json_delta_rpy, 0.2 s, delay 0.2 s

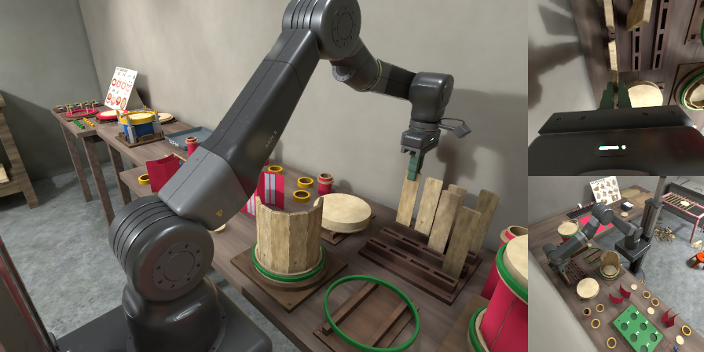R 724 -86 1034, 0 0 -100, -100 0 0, 7. Base. Camera -60 -371 1401, 59 67 -44, 74 -67 -2

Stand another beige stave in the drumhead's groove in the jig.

{"arm": {"position": {"x": -13.1, "y": 7.1, "z": 31.6}, "rotation": {"roll": -0.1, "pitch": -0.1, "yaw": -2.2}, "grip": 0.00}}
